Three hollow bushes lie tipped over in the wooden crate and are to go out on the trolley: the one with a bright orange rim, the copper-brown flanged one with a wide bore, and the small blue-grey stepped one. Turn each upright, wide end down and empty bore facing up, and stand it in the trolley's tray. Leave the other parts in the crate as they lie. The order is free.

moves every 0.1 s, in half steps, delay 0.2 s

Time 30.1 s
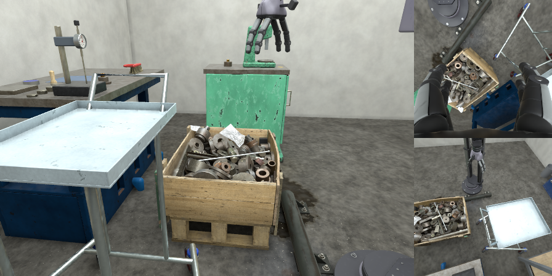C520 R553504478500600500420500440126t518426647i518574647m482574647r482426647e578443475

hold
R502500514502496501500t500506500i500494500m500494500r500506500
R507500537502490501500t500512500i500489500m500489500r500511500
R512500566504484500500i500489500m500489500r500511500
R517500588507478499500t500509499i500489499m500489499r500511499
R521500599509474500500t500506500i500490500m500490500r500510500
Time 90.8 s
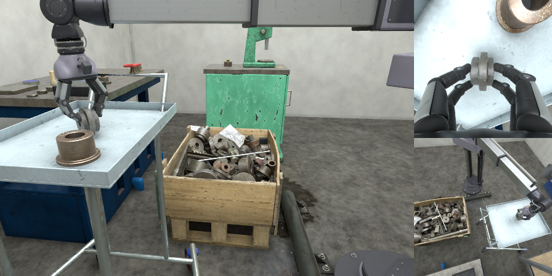C520 R422541420503600503428504431035t518474646i518525646m482523646r482472646e445479422

hold
R500506500t500524492i500465485m500467485r500535486
Rt500511497i500483495m500484495r500517496
Rt500499500i500500501m500500501r500500501
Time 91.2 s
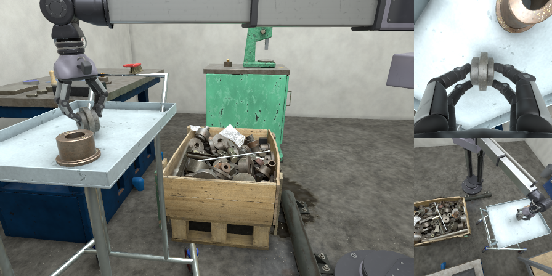C520 R423541420503600502428504431035t518474646i518525646m482523646r482472646e445480422

Rt500499500i500501500m500501500r500499500
Rt500498500i500501500m500501500r500498500
Rt500498500i500501500m500501500r500498500
Rt500497500i500503500m500503500r500497500
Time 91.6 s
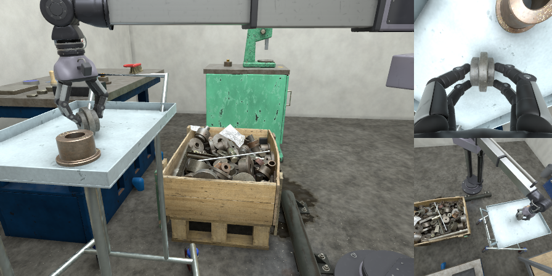C520 R422542420503600502428504431040t518471646i518527647m482526647r482470647e445480422

R499500502t500490500i500512499m500513499r500491499
Rt500492500r500493499
Ri500508500m500509500r500495500
hold
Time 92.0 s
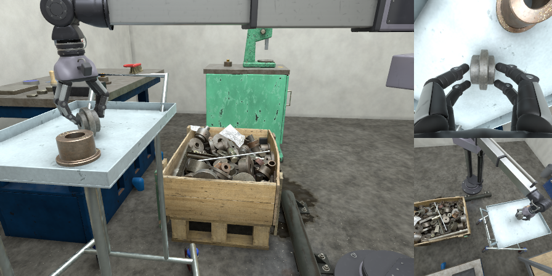C520 R422542420503600502428504431056t518464646i518536647m482535646r482464646e445480422

hold
Ri500499500
hold
hold
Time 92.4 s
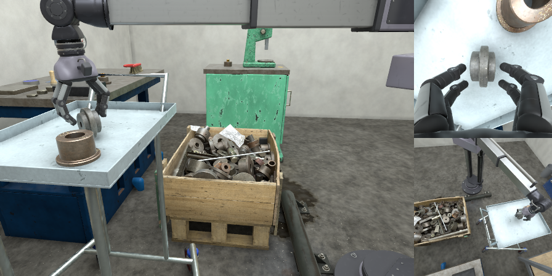C520 R422542420503600502428504431060t518462646i518539647m482539647r482462647e445480422

hold
R500492500e501492498
R500478500e501478498
R500460500e501464498
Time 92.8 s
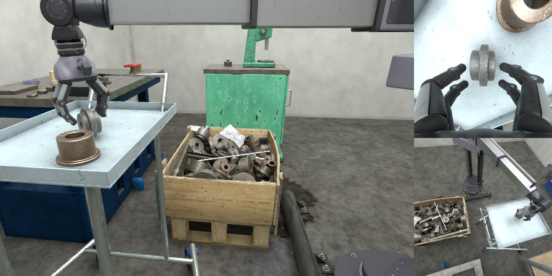C520 R422542420503600502428504431060t518462646i518538647m482538647r482462647e445480422

R500452500e501454498
R500452500e501452498
R500464500e501464498
hold
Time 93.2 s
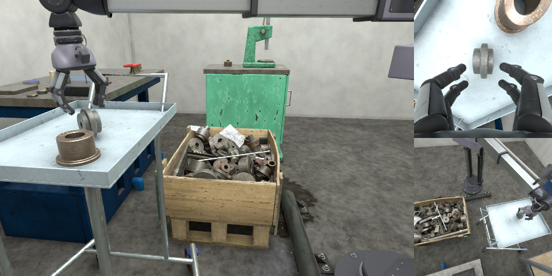C520 R422534420503600502428504431060t518462646i518538647m482538647r482462647e445474422

hold
hold
hold
hold
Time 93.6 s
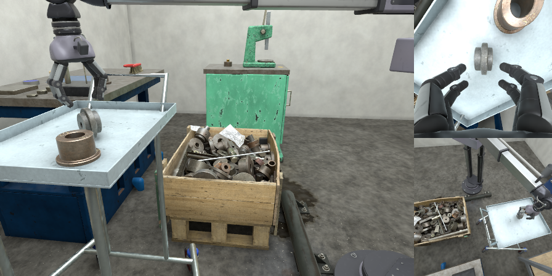C520 R422530420503600502428504431060t518462646i518538647m482538647r482462647e445469422

R503500495494504504500t500494501i500506500m500505500r500494500
R504500487488510507500t500488501i500511500m500511500r500489500
R506498478480518510500t500484500i500516500m500516500r500484500
R507494472474522512500t500485500i500516500m500516500r500484500
R507492472470524512500
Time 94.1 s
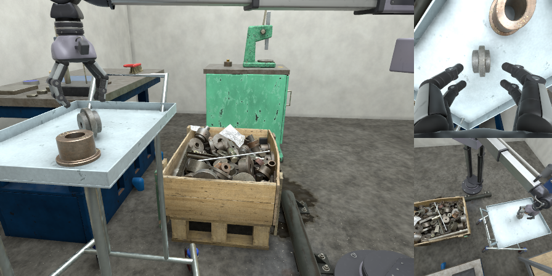C520 R423530417499600495423496436079t518452647i518547647m482547647r482453647e448469424

R507488472468524511500t500495500
R506484474468524511500
R505480476469524509500
R505478480469524509500
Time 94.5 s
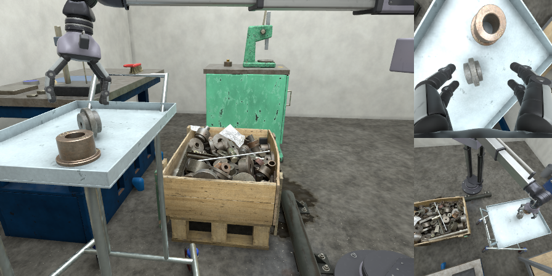C520 R424528411488596474415477453100t519442647i518558647m482558647r482442647e456469430

R504476482470524507500
R503472484471526506500
R503468486471526506500
R503468488469526505500
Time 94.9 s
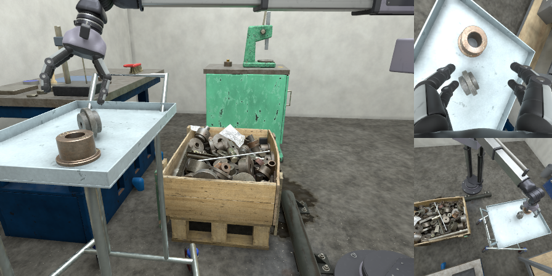C520 R424524407479589459410466473100t519442647i518558647m482558647r482442647e462469434

R504466491469526505500
R503464495470526503500
R501462498470524503500
R502460501468524502500
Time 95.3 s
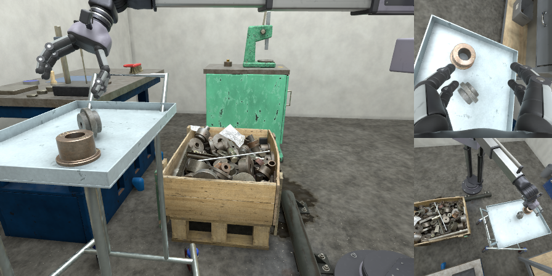C520 R425516404466576445409460501100t519442647i518558647m482558647r482442647e471469440

R503460504466524501500
R502460505469524500500
R502458510469524500500
R503456512468524498500
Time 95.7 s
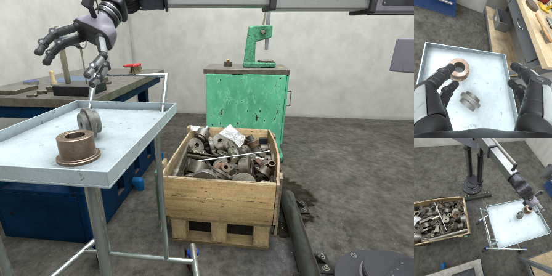C520 R425507405455562436411462526100t519442647i518558647m482558647r482442647e477469445

R503456517468524498500
R502456519468524498500
R503458521467524499500
R504458524466524497500
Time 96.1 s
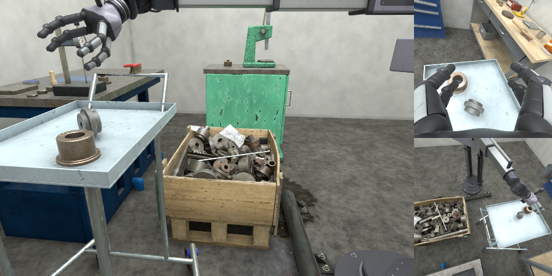C520 R425499407446550432416470546100t519442647i518558647m482558647r482442647e482469449

R503458526466524497500
R503458530466524497500
R505462531468522498500
R504468529474518498500
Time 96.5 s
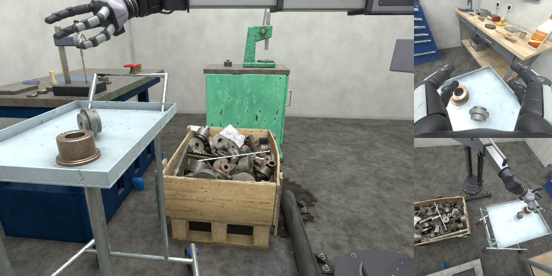C520 R425489413434533433427488567100t519442647i518558647m482558647r482442647e491469455

R504476524479512498500
R503486512487506498500
hold
hold
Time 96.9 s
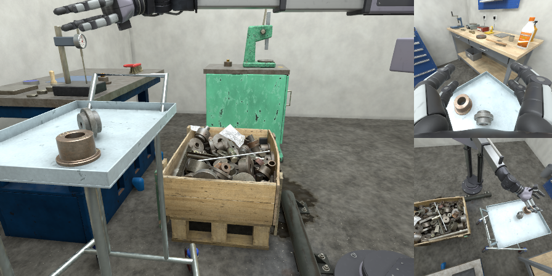C520 R426484418428525435433500574100t519442647i518558647m482558647r482442647e495469458

R498500499
hold
hold
R500502500
R500508500e503510499
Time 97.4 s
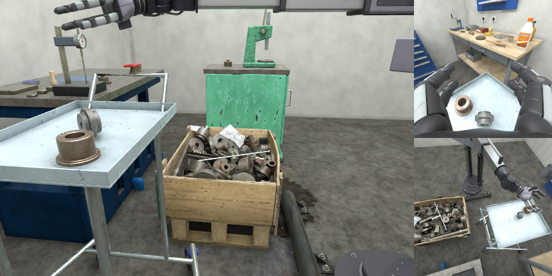C520 R426484418428524435433501574100t519442647i518558647m482558647r482442647e495469458

R500518500e503520499
R500530500e503532499
R500540500e503540499
R500546500e501544498
R500554500e501546498
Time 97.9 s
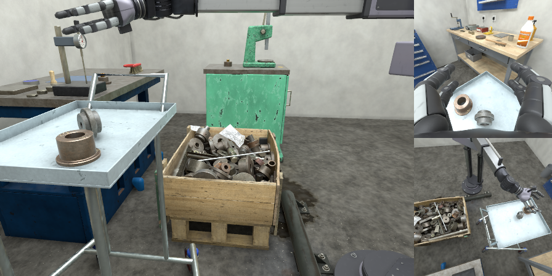C520 R426488418428524435433500574100t519442647i518558647m482558647r482442647e495474458

R500558500e499546497
R500558500499500502500e499546497
R500552500e501546498
R500552500e501546498
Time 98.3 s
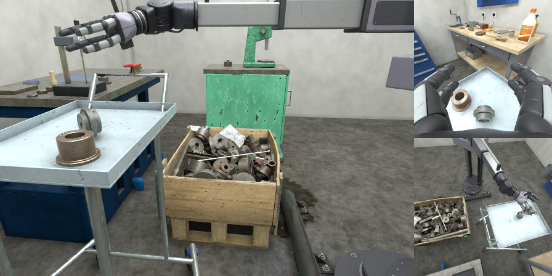C520 R426498418428526435433500574100t519442647i518558647m482558647r482442647e495482458

R500552500e501546498
R500552500e501546498
R500552500e501546498
R500550500e501546498
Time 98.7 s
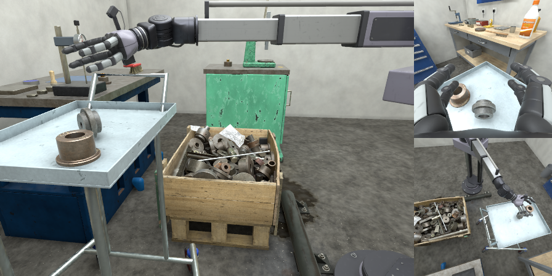C520 R426508418428526436433500574100t519442647i518558647m482558647r482442647e495492458

R500552500e501546498
R500552500e501548498
R500554500e501546498
R500552500e501546498
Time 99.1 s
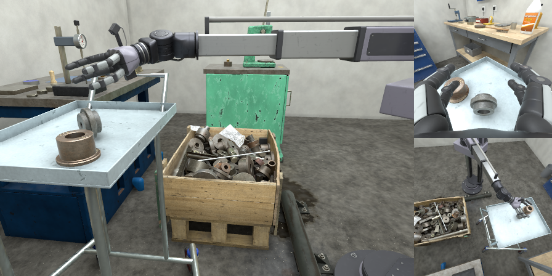C520 R426518418428526436433500574100t519442647i518558647m482558647r482442647e495502458

R500552500e501546498
R500552500e501546498
R500552500e501546498
R500550500e501546498
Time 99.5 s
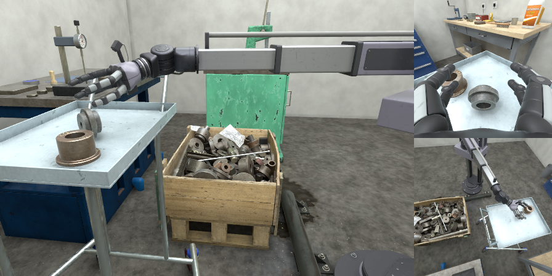C520 R426528418428526436433500574100t519442647i518558647m482558647r482442647e495512458

R500552500e501546498
R500550500e500546500
R500546500e502546501
R500538500e502546501
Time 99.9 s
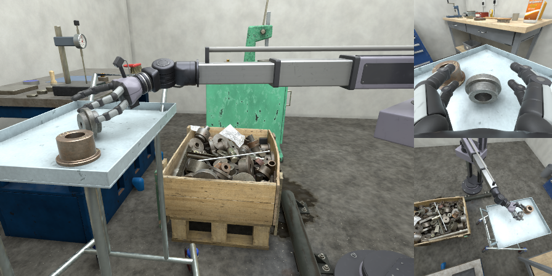C520 R426538418428526436433500574100t519442647i518558647m482558647r482442647e495522458

R500528500e502532501
R500514500e503516499
hold
R500500500
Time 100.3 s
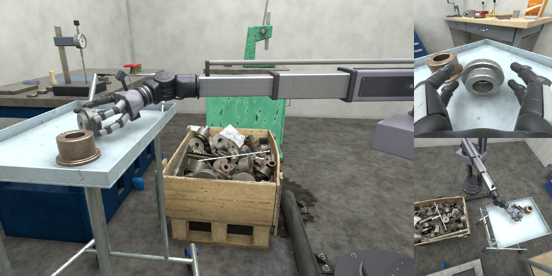C520 R426546418428524435433500574100t519442647i518558647m482558647r482442647e495531458

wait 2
Rt500506500i500497500m500496500r500504500
Ri500496500
Rm500496500r500504500
Ri500496500m500496500r500504500
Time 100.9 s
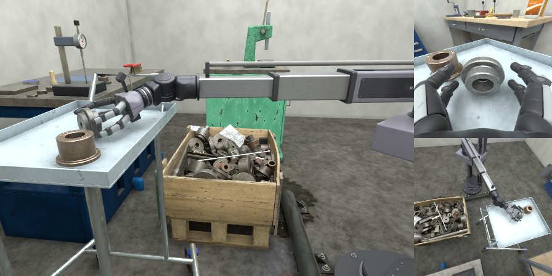C520 R426546418428524435433500574096t519445647i518557647m482556647r482444647e495531458

Ri500496500m500496500r500504500
Rt500501500i500496500m500496500r500504500
Rt500502500i500496500m500496500r500504500
Rt500503500i500496500m500495500r500505500
Rt500503500i500496500
Rt500503500i500496500m500495500r500505500
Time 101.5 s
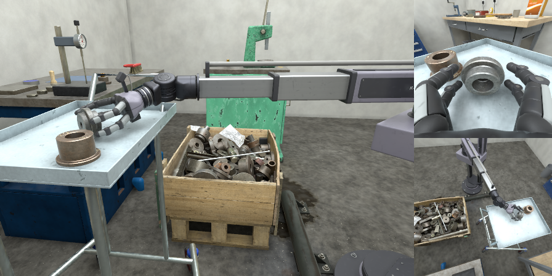C520 R426546418428524435433500574084t519450647i518550647m482549647r482451647e495531458

Rt500503500i500496500m500495500r500505500
Rt500503500i500496500m500495500r500505500
Rt500503500i500495500m500495500r500499500
Rt500503500i500495500m500495500r500499500
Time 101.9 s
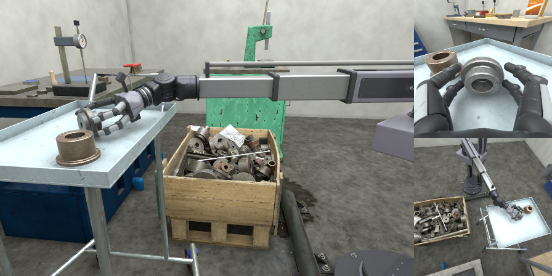C520 R426546418428524435433500574077t518453647i518546647m482544647r482455647e495531458

Rt500504500i500495500m500500499
Rt500499500i500495500m500501500
Rt500502500m500496500r500504500
Rt500513499i500481497m500480498r500520498
Rt500525496i500467492m500465492r500535493
Rt500529494i500461488m500460488r500542490
hold
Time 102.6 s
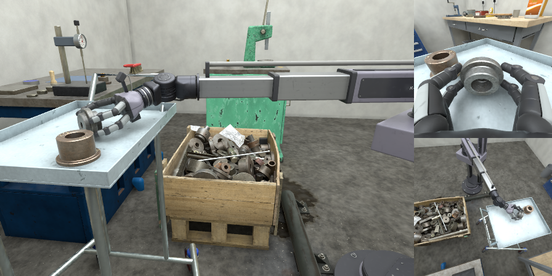C520 R426546418428524435433500574067t519457647i518539647m482540647r482455647e495531458

Rm500461488r500541490
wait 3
R500494500e500494500
R500484500e500482500
R500470500e500470500
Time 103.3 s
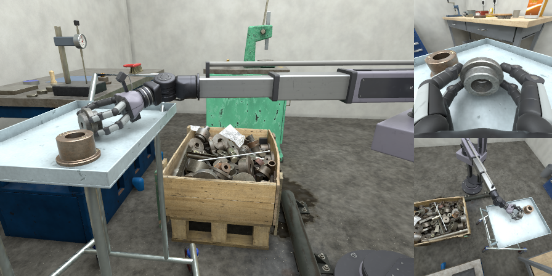C520 R426546418428524435433500574065t519458646i518538646m482540646r482456646e495531458

R500456500e500460500
R502444501e502456501
R502436501e504452502
R504436502e504454502
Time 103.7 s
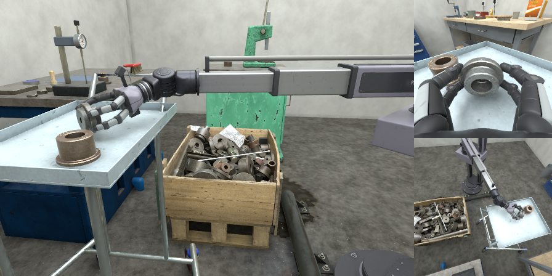C520 R426541418428524435433500574063t519458646i518538646m482540646r482455646e495526458

R502440501e502454501
R502444501e502454501
R502442501e503454499
R502444501e503454499
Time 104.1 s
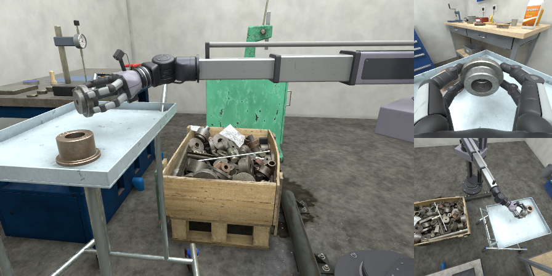C520 R426530418427522435433500574063t519458646i518538646m482540646r482455646e495516458

R502446501e503454499
R503446499e501454498
R503442499e503454499
R502444501e503454499
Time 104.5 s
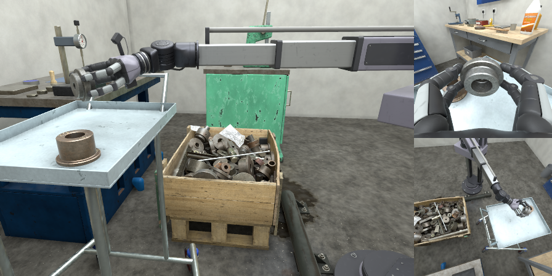C520 R426520418427522435433500574063t519458646i518538646m482540646r482455646e495506458

R502446501e500454500
R502444501e500452500
R503446499e503454499
R502444501e502454501
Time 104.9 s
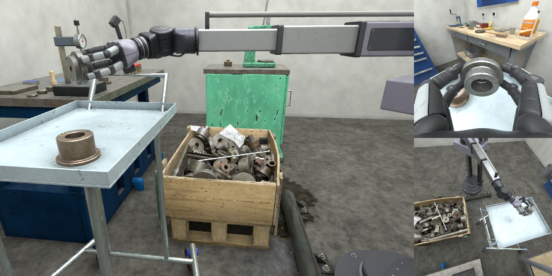C520 R426509418427522435433500574063t520458646i518538646m482540646r482455646e495493458

R502444501e502454501
R502444501i501463489m501461488r501540490e502454501
R502448501i501463489m501461488r501540490e501454498
R502454501i501463489m501461488r501540490e501454498
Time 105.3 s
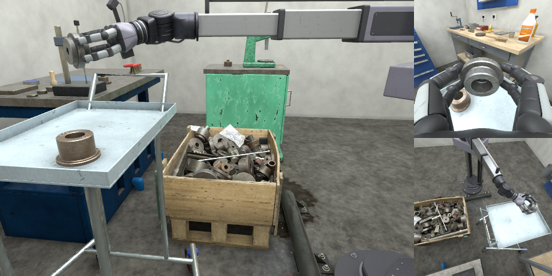C520 R426500418427522435433500574063t520458646i518538646m482540646r482455646e495486458

R502464501i501463489m501461488r501540490e501462498
R503476499i501463489m501461488r501540490
Ri501463489m501461488r501540490
R502498501i502464489m502461488r502540490
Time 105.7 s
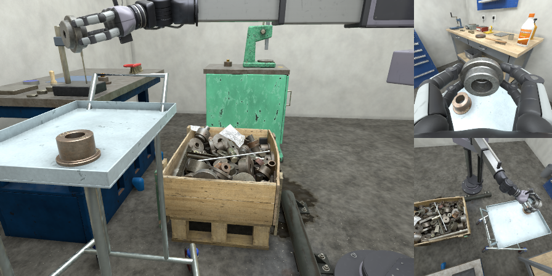C520 R426491418428524435433500574063t520458646i518538646m482540646r482455646e495475458

Ri502464489m502461488r502540490
Ri502464489m502461488r502540490
Ri502463489m502461488r502540490
R502500496502500501500i502463489m502461488r502540490
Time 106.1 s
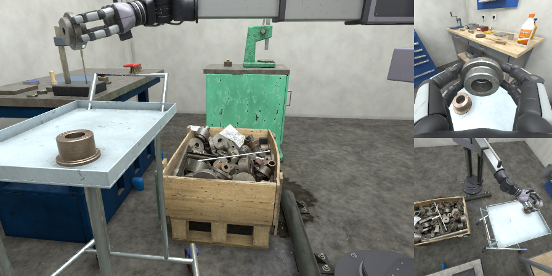C520 R426490418428524435433500574063t520458646i518538646m482540646r482455646e495475458

R502510487507496499500i502464489m502461488r502540490
R501522476514490498500i502464489m502461488r502540490
R500534464524484496500i502464489m502461488r502540490
R501544458529480496500i502464489m502461488r502540490
R501548461531478495500i502464489m502461488r502541490
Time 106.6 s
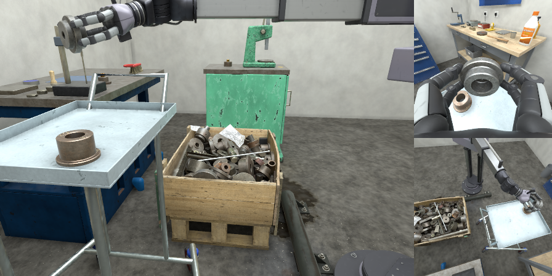C520 R426493415430528434431497572063t520458646i518538646m482540646r482455646e494475456

R501550465532478493500t498526495i502464489m502461488r502541490
R503550470530480493500i502464489m502461488r502541490
R503548475530480493500i502464489m502461488r502541490
R503548479532480493500i502464489m502461488r502540490
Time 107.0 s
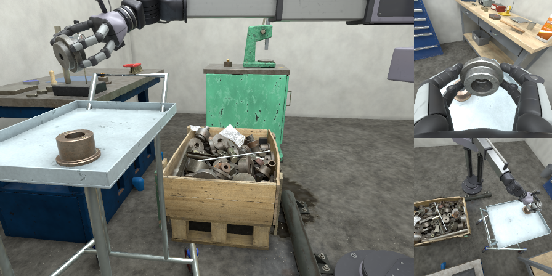C520 R426503407441545433421485559063t519458646i518538646m482540646r482455646e487475449

R501548485533482492500i502464489m502461488r502540490
R502548487533482492500i502464489m502461488r502540490
R502546492532482489500i502464489m502461488r502541490
R503544499532484489500i502464489m502461488r502541490
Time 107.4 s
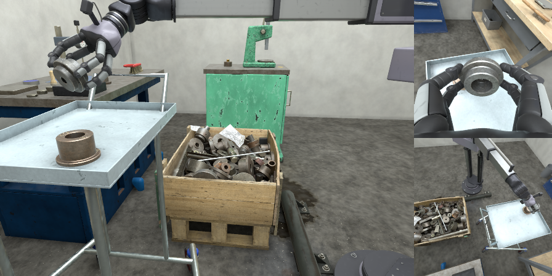C520 R426515402455565439412477541064t519458646i518538646m482540646r482455646e478475441

R501542503534484490500i502464489m502461488r502541490
R502538505534484490500i502464489m502461488r502540490
R500534509532486489500i502464489m502461488r502540490
R498532513533486487500i502464489m502461488r502540490
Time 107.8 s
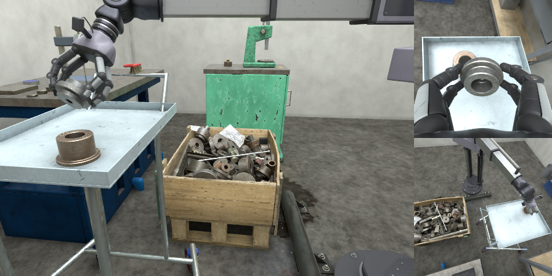C520 R426525402466581452406476525064t519458646i518538646m482540646r482455646e471475433

R497530516535486488500i502464489m502461488r502541490
R497524519535488488500i502464489m502461488r502540490
R498520521535490488500i502464489m502461488r502540490
R497516525535490488500i502464489m502461488r502540490
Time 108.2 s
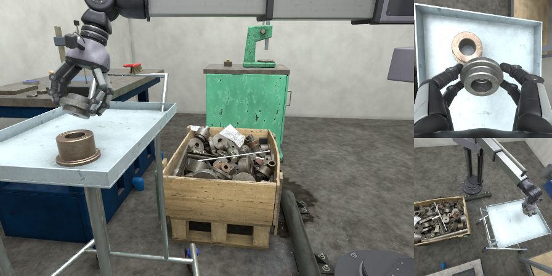C520 R426533405478593470403480509064t519458646i518538646m482540646r482455646e464475426

R494514526534490485500i502464489m502461488r502540490
R491508527534492485500i502464489m502461488r502540490
R491502527535494488500i502464489m502461488r502540490
R493498528537494489500i502464489m502461488r502540490
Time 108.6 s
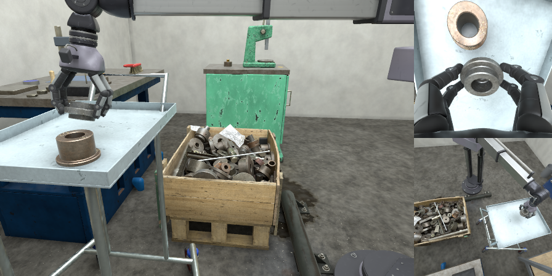C520 R425536411488599493401488498064t519458646i518538646m482540646r482455646e456475418

R491494527533496487500i502464489m502461488r503540490
R491490522528498489500i502464489m502461488r503540490
R494490517521498493500i503464489m502461488r503540490
Ri503464489m502461488r503541490
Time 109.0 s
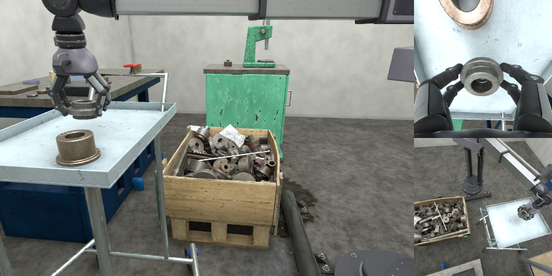C520 R423536417496599514400497493064t519458646i518538646m482540646r482455646e451475413

Ri503464490m503461488r503541490
Ri503464490m503461488r503541490
Ri503464489m503461488r503541490
Ri503463489m503461488r503541490
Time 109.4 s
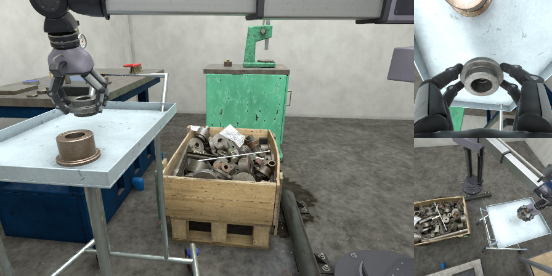C520 R423535419499597523400501492064t519458646i518538646m482540646r482456646e448475410

Ri503463489m503461488r503541490
Ri503463489m503461488r503541490
Ri503463489m503461488r503541490
Ri503463489m503461488r503541490
Ri503463489m503461488r503541490
Ri503463489m503461488r503541490
Ri503463489m503461488r503541490
R502504501i503463489m503461488r503541490e499512497
R502518501i503463489m503461487r503541489e499524497
R502536501i503463489m503461487r503541489e498536499
R501548498i503463489m503461488r503541490e499546502
R501552498i503463489m503461488r503540490e499548502
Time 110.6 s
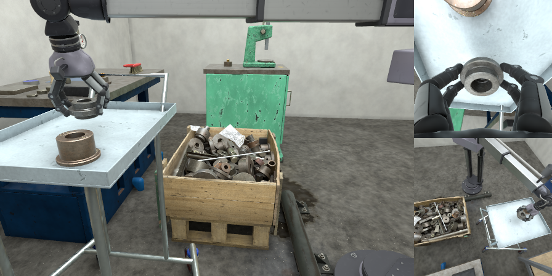C520 R423539419499597523400501492064t519458646i518538646m482540646r482456646e448479410

R503550499i503463489m503461488r503541490e498546499
R502544501i503463489m503461487r503541489e499546497
R502532501i503463489m503461487r503541489e498540495
Ri503463490m503461488r503540490e497520496
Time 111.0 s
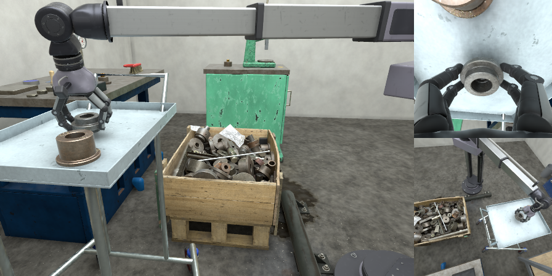C520 R423549419499597523400501492064t519458646i518538646m482540646r482456646e448489410

Ri503463490m503461488r503540490
Ri503463489m503460488r503540490
Ri503463490m503460488r503540490
Ri503463490m503460488r503540490
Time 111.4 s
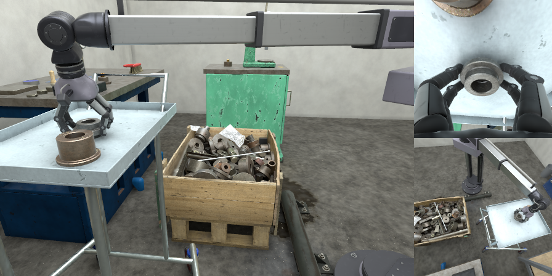C520 R423551420499597523400501492064t519458646i518538646m482540646r482456646e448491410

R501504498t499516498i502477496m502475495r502525497
Rt500503500i500496500m500496500r500504500
Rt500499500i500501500m500501500r500499500
Rt500498500i500501500m500501500r500498500
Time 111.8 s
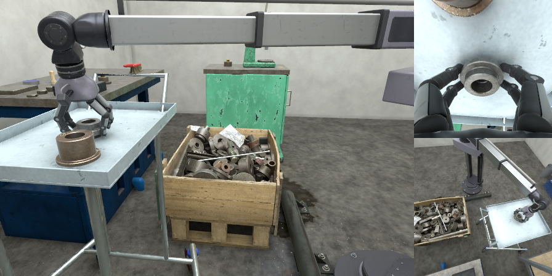C520 R423551420499597523400500492064t519458646i518538646m482540646r482455646e448491410

Rt500498500i500501500m500501500r500499500
Rt500498500i500502500m500502500r500499500
Rt500493500i500511500m500508500r500494500
Rt500490500i500515500m500512500r500488500
Rt500492500i500512500m500510500r500490500
